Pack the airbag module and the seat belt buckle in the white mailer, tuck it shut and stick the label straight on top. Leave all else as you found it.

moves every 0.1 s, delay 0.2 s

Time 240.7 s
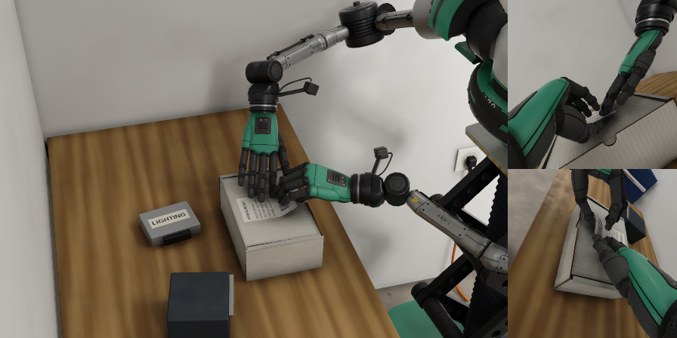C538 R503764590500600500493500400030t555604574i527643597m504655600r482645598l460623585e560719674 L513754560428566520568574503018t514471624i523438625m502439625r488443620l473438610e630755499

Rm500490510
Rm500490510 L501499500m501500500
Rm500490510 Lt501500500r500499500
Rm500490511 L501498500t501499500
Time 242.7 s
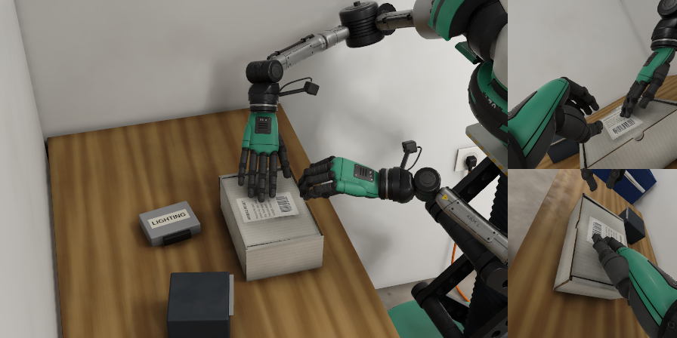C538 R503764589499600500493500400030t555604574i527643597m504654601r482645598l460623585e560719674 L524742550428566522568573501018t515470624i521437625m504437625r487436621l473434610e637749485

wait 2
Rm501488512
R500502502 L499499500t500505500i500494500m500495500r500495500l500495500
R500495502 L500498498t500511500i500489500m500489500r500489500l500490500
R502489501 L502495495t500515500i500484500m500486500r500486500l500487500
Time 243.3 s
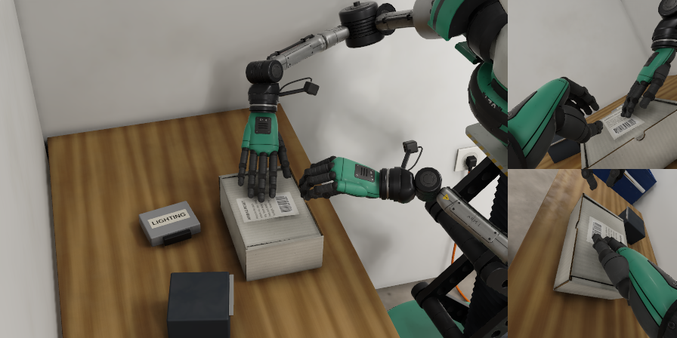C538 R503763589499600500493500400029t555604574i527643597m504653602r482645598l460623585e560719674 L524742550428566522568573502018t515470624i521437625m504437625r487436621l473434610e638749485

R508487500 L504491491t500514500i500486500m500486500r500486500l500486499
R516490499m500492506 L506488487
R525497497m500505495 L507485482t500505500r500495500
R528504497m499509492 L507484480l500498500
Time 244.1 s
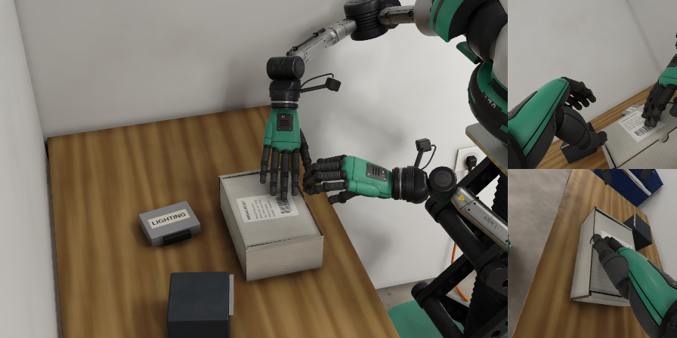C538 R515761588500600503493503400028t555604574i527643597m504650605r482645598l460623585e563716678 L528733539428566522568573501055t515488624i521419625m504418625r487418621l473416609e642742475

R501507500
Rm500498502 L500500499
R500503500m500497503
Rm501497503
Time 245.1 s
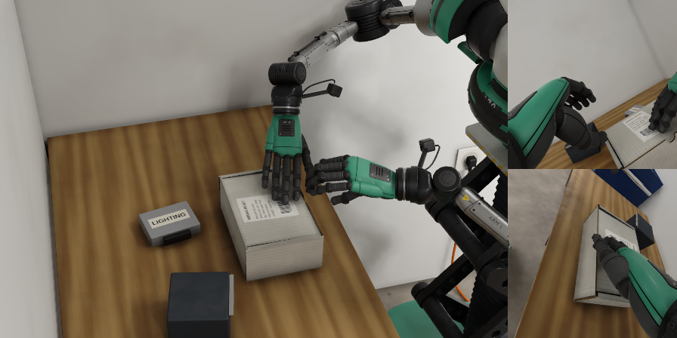C538 R515764588500600502493502400030t555604574i527643597m504655599r482645597l460623585e564717679 L529732537428566522568573501055t515488624i521419625m504418625r487418621l473416609e643739472

R496464509502495495500m499500500
R493462514503493492500
R492461516503492491500m500502498
R492462515502492491500m500501499
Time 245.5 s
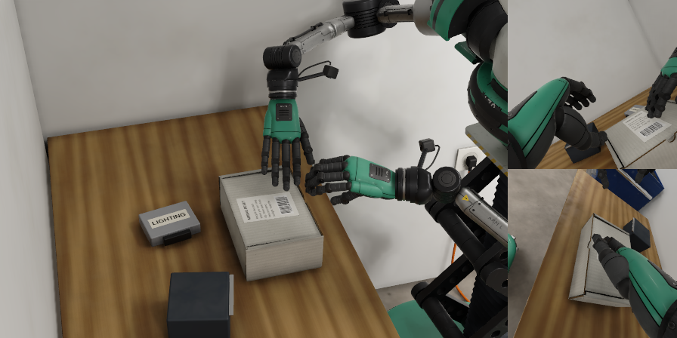C538 R514753590504600504498504400028t555604574i527643597m505652604r482645598l460623585e561714678 L529732537428566522568573501055t515488624i521419625m504418625r487418621l473416609e643739472

R494471511502493493500
R496481508502496495500
R498490504
hold
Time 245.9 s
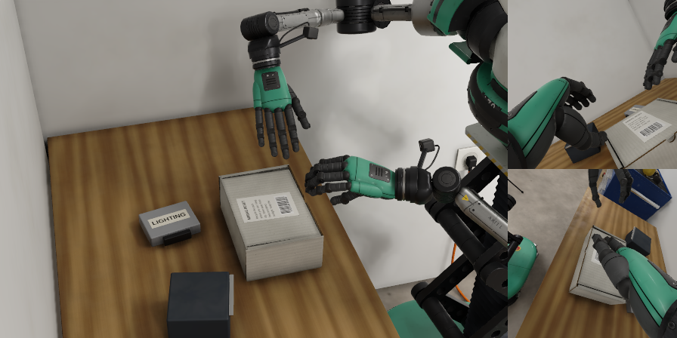C538 R512737597515599508510507401029t555604574i527643597m504653602r482645598l460623585e556711673 L529732537428566521568573501055t515488624i521419625m504418625r487418621l473416609e643739472

R500500500500499500500
hold
hold
hold
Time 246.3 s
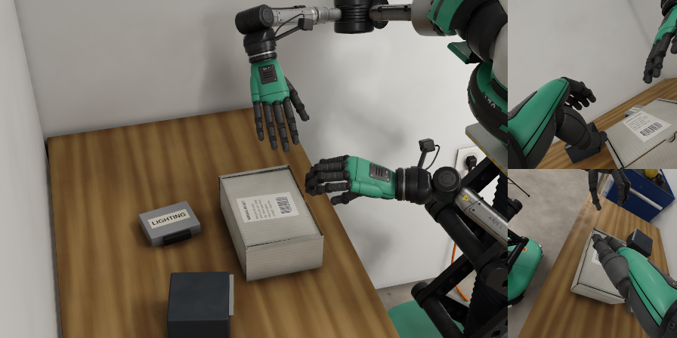C538 R512735598517598509512507401029t555604574i527643597m504653602r482645598l460623585e555710672 L529732537428566522568573501055t515488624i521419625m504418625r487418621l473416609e643739472

hold
hold
hold
hold
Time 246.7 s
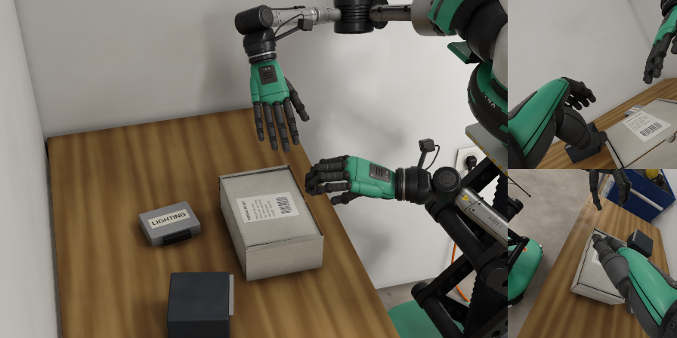C538 R512735598517598509512507401029t555604574i527643597m504653602r482645598l460623585e554711672 L529732537428566522568573501055t515488624i521419625m504418625r487418621l473416609e643739472

hold
hold
hold
hold
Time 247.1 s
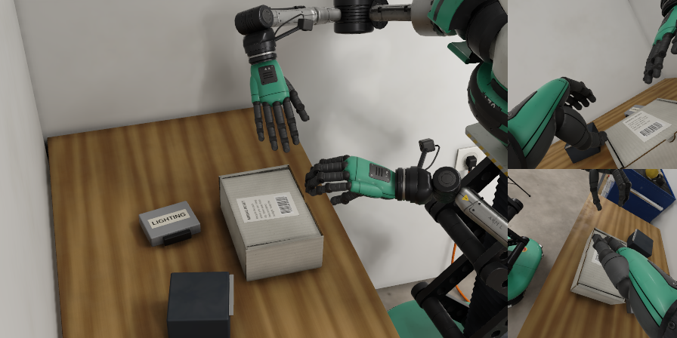C538 R512735598517598509512507401029t555604574i527643597m504653602r482645598l460623585e554711672 L529732537428566522568573501055t515488624i521419625m504418625r487418621l473416609e643739472

done
